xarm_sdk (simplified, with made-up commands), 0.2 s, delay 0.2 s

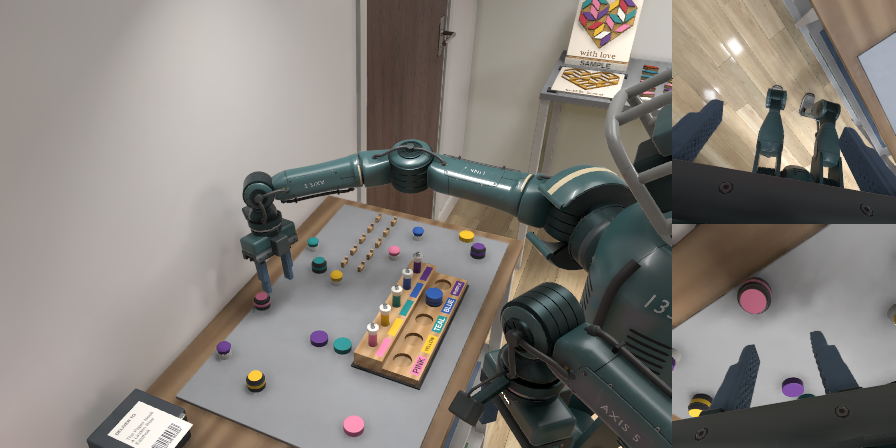R 540 -489 86, -7 14 -99, -87 -50 -1, 50. L 376 153 287, 0 0 -100, 0 -100 0, 110. Base. Camera 678 528 913, -21 -80 -56, -96 27 -3
right.set_servo_cartesian([539.6, -489.4, 86.1, -179.6, 9.1, -59.9])
right.set_gripper_position(383)
left.set_servo_cartesian([376.3, 153.2, 286.8, 180.0, 0.0, 0.0])
left.set_gripper_position(850)
base.move(0.0, 0.0, 0.0)

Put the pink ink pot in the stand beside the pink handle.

right.set_servo_cartesian([575.1, -506.5, 68.2, -179.8, -3.5, -52.3])
left.set_servo_cartesian([376.4, 153.1, 286.6, 179.9, 0.0, 0.0])
base.move(-0.2, -0.2, 0.0)
